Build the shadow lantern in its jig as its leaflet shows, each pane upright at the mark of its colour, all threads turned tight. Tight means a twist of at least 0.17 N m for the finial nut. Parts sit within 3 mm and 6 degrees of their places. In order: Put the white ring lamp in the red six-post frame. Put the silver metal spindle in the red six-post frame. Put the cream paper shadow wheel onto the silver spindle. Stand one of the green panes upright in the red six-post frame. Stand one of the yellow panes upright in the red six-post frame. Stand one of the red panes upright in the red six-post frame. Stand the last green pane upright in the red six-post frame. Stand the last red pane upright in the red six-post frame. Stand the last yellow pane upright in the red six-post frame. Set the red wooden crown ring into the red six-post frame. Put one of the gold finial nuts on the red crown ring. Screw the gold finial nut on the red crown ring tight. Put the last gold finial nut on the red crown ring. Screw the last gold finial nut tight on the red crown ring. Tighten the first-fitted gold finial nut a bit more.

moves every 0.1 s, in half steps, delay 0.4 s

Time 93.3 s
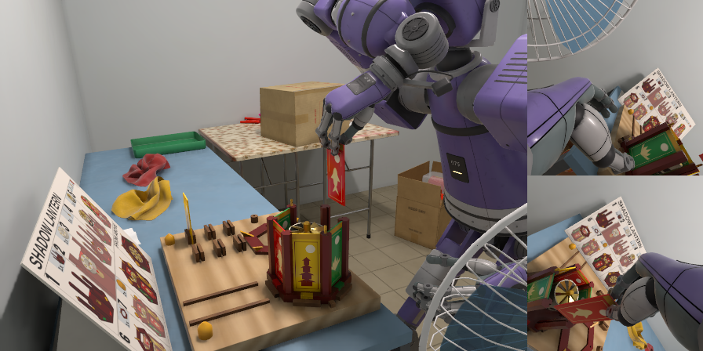C519 R528544423477589540408494460000t515540624i524552626m506553625r490543556e532481479 L561591387417507556555489583070t515496624i521411626m504411625r488410622e677583421

hold
hold
hold
R500500502500500502500e496504500
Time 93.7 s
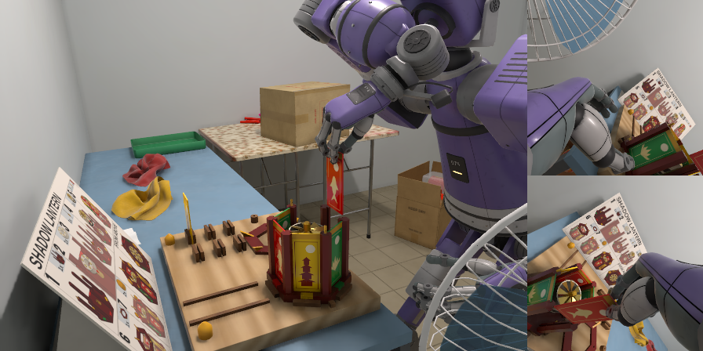C519 R528548422477589539407492463000t515540624i524552626m506553625r490543556e529485477 L561591387417507556555489583070t515496624i521411626m504411625r488410622e677583420

Re492512499
Re488518499
R498502500
hold
R500502500
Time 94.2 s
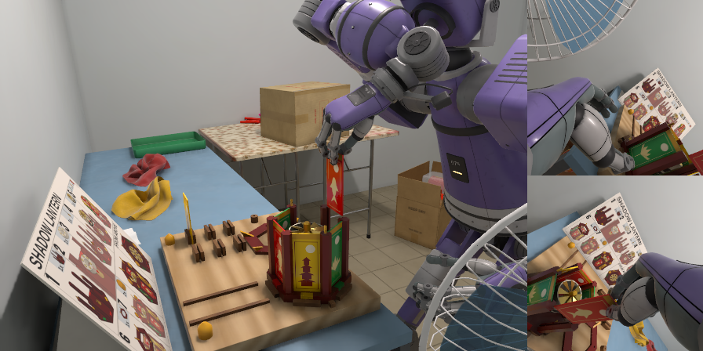C519 R528548422476589539407491463000t515540624i524552626m506553625r490543556e529486477 L561591387417507556555489583070t515496624i521411626m504411625r488410622e677583421

hold
R500500500502498500500
R500500500
Rm500494498
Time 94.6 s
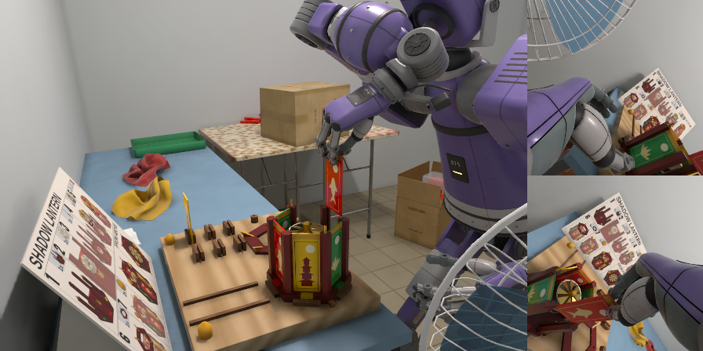C519 R528549423476589539407491463000t515540624i524552626m506553625r490543556e527488477 L561591387417507556555489583070t515496624i521411626m504411625r488410622e677583421

hold
hold
R500502500500502500500
R500506500
R500510500
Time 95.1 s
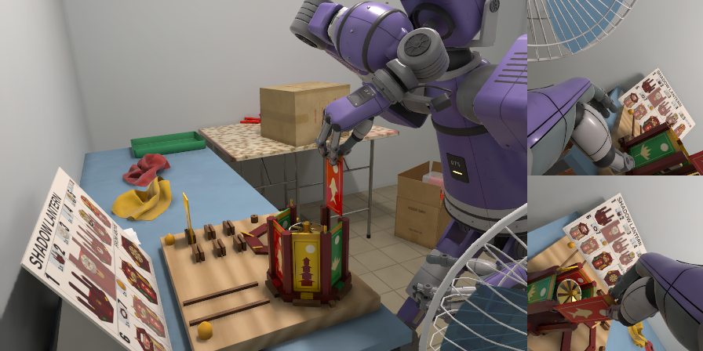C519 R528549423476588540408491462000t515540624i524552626m506553625r490543556e528488476 L561591387417507556555489583070t515496624i521411626m504411625r488410622e677583421

R500512500
R500500500
hold
Rt504517494m499492496
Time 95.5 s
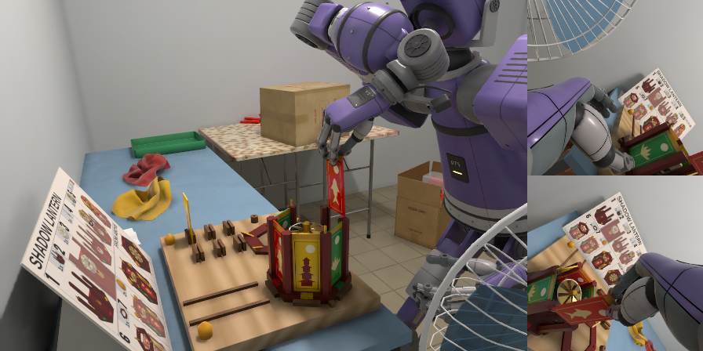C519 R528549423476588540407491463000t515540624i524552626m506554626r490543556e528488476 L561591387417507556555489583070t515496624i521411626m504411625r488410622e677583421

hold
hold
hold
R500490500
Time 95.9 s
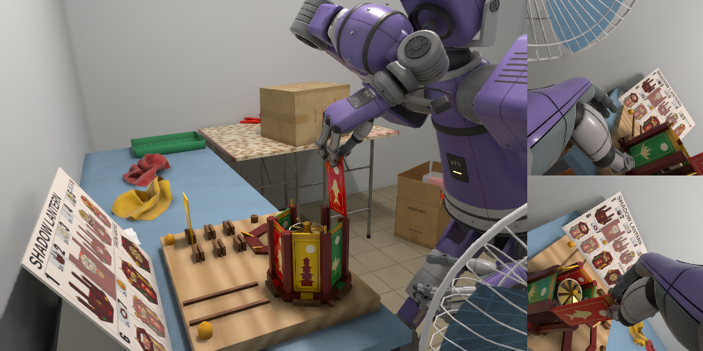C519 R528550423476588540407491463000t514540624i524552625m507554626r490543556e527489476 L561591387417507556555489583070t515496624i521411626m504411625r488410622e677583421

R500484500
hold
R500500500
hold
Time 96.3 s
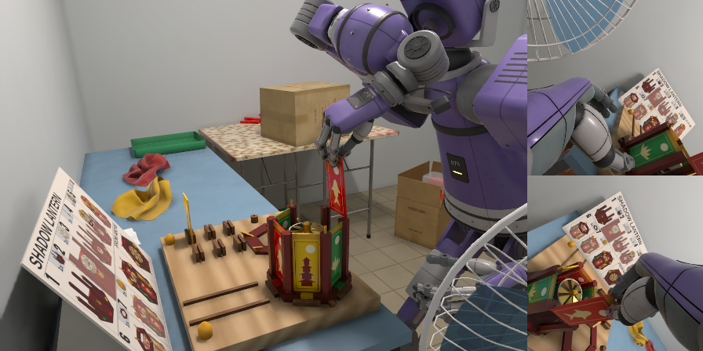C519 R528550423476588540407492463000t514540624i524552625m506554626r490543556e528488476 L561591387417507556555489583070t515496624i521411626m504411625r488410622e677583421

R500504498
hold
R500500500
R500500500500500502500
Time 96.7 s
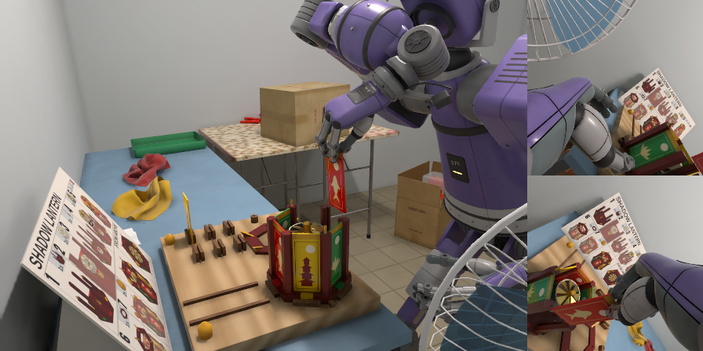C519 R528548423476588540407492463000t515540624i524552626m506554626r490543556e528488477 L561591387417507556555489583070t515496624i521411626m504411625r488410622e677583421

R502500500501504508500
R502500500501506514500
R502502500
R502504500
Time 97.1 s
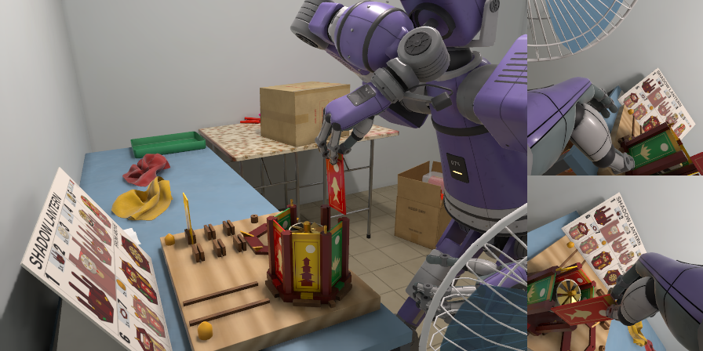C519 R528548422476588540407491463000t515540624i524552626m506554626r490543556e528488476 L561591387417507556555489583070t515496624i521411626m504411625r488410622e677583421

hold
hold
hold
hold
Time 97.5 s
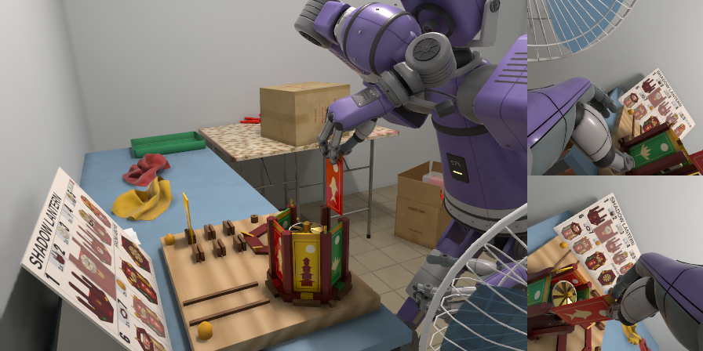C519 R528548422471586541407485466000t515540624i524552626m506554626r490543556e530488474 L561591387417507556555489583070t515496624i521411626m504411625r488410622e677583421

R500502500
hold
R500506500
R500510500e496512494
R500512500e492518495
R500510498
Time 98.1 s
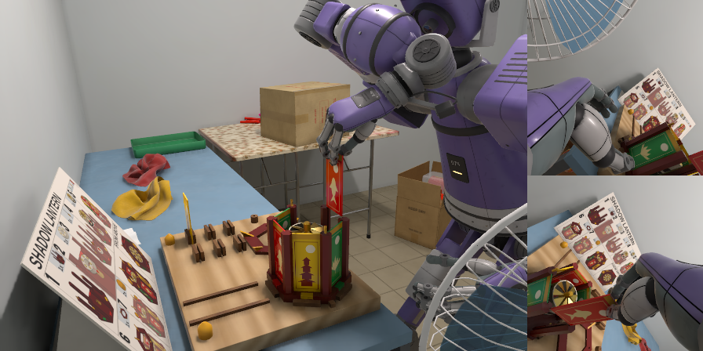C519 R528549422471586541407486466000t515540624i524552626m506554626r490543556e530488474 L561591387417507556555489583070t515496624i521411626m504411625r488410622e677583421

hold
hold
hold
R500516500
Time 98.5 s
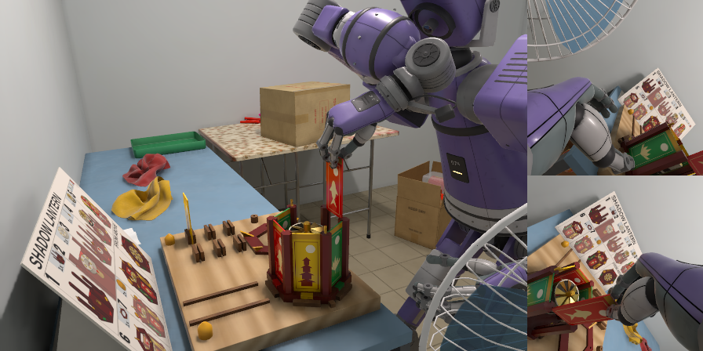C519 R528550422471586541407486466000t515540624i524552626m506554626r490543556e529490473 L561591387417507556555489583070t515496624i521411626m504411625r488410622e677583421

R500534500t505517493m499491495
R500556500e483548483
R500568500e477566482
R500580500e474584480
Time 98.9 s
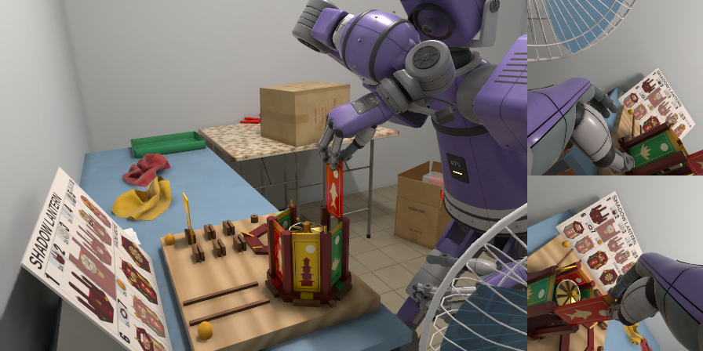C519 R528552422471586541407486466000t515540624i524552626m506554626r490543556e528491472 L561591387417507556555489583070t515496624i521411626m504411625r488410622e677584420

R500584500498502502500e477590482
R500574500e483576485
R500562500e491556491
R500542500e496536494
